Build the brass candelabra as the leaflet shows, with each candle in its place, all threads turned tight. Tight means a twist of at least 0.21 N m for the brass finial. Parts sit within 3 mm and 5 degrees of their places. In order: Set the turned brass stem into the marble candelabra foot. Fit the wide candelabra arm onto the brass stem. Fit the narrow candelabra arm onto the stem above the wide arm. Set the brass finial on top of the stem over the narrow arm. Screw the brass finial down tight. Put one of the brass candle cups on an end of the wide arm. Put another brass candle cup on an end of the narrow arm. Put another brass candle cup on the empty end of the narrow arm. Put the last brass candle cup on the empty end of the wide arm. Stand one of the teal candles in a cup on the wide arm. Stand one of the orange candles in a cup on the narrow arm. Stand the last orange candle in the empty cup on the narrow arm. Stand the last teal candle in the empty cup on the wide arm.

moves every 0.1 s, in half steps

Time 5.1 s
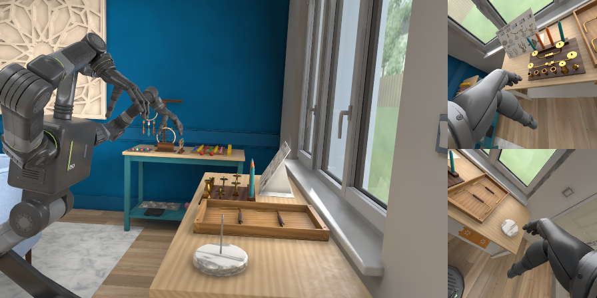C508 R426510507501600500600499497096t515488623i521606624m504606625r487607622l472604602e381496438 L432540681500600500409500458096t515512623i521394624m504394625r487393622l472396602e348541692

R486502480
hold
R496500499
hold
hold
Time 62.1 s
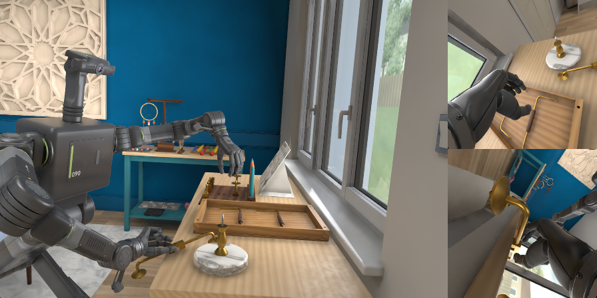C508 R463615506588515544455500589034t515522624i523571625m506572625r490540566l479539559e400555413 L507564562500600500431500573037t515479624i521427625m504427625r487428621l472426609e449533644

R498510500
R499510498
R498508500
hold
hold
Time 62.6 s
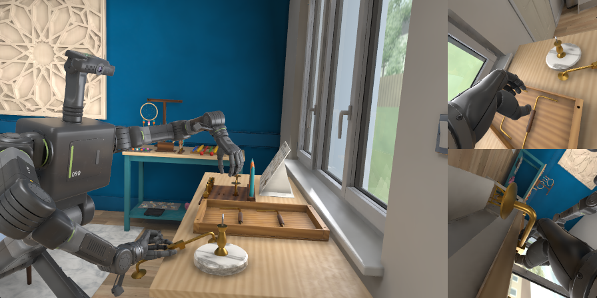C508 R463618506588515545455500589034t515522624i523571625m506572625r490540566l479539559e400556414 L507564562500600500431500573037t515479624i521427625m504427625r487428621l472426609e449533644

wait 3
Rt500504500i500497500m500495500
hold
Rt500504500i500497500m500495500
Rt500504500i500497500m500495500
Rt500504500i500497500m500495500
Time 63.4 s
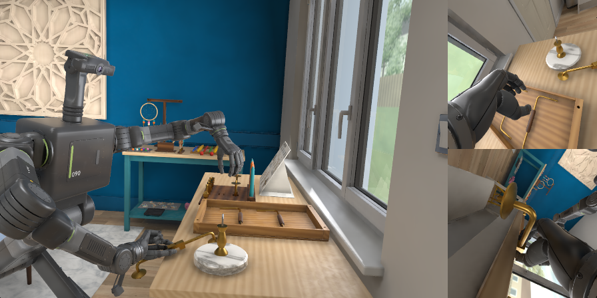C508 R463618506588515544455500589024t515527624i523567625m506565625r490540566l479539559e400556414 L507564562500600500431500573037t515479624i521427625m504427625r487428621l472426609e449533644

Rt500504500i500497500m500495500
Rt500504500i500497500m500495500
Rt500504500i500497500m500495500
Rt500505500i500497501m500501500
Rt499500500i500496501
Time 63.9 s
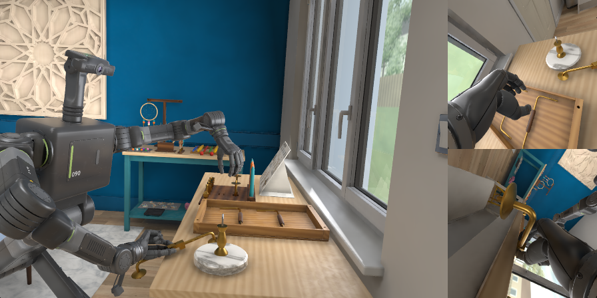C508 R463618506588515544455500589016t515531625i523563626m506562626r490540566l479539559e400556414 L507564562500600500431500573037t515479624i521427625m504427625r487428621l472426609e449533644

Rt500499499i500496500m500501499
Rt500503499i500498499m500498499
Rt501516496i499494498m500493498r500501499l500501499
Rt503527491i498489496m499488495r500500497l501500498
Rt504533486i498485494m499485493l501500497
Rt503528489i498486495m499486494r500500497l501500497
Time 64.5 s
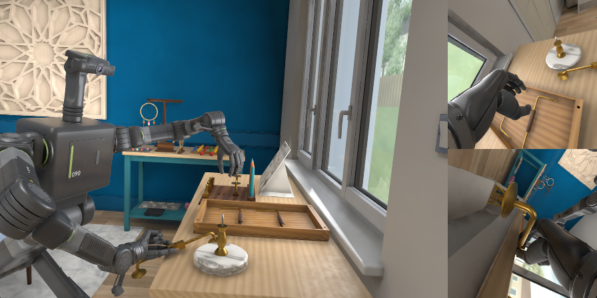C508 R463618506588515544455500589012t515534624i523561626m506561625r490540563l479539557e400556414 L507564562500600500431500573037t515479624i521427625m504427625r487428621l472426609e449533644

Rt502521492i499489496m499489495r500500497
Rr500500497l500500498
Rr500500497l500500498
Rl500501498
Rr500501497l500501498
